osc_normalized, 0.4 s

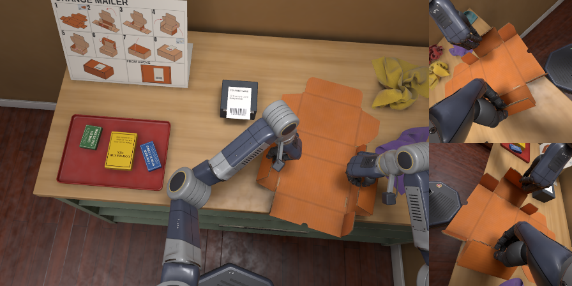R 568 -145 970, -4 -37 -93, 9 92 -38, 1, tips 14 37 125, 21 53 125, 4 55 125, -12 58 122, -27 51 109. L 550 114 970, -9 37 -92, -22 90 38, 0, tips 15 -33 125, 20 -46 124, 4 -51 124, -13 -51 121, -27 -52 109. Base. Camera 191 168 1941, 32 12 -94, 37 -93 1

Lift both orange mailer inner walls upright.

[0.022, -0.121, -0.008, 0.286, -0.025, -0.017, 1.00, 0.000, 0.000, 0.000, 0.000, 0.000, 0.000, 0.000, 0.000, 0.000, 0.000, 0.000, 0.000, 0.000, 0.000, 0.000, 0.019, 0.217, -0.006, -0.294, -0.078, -0.014, 0.99, 0.000, 0.000, 0.000, 0.000, 0.000, 0.000, 0.000, 0.000, 0.000, 0.000, 0.000, 0.000, 0.000, 0.000, 0.000, 0.000, 0.000, 0.000]
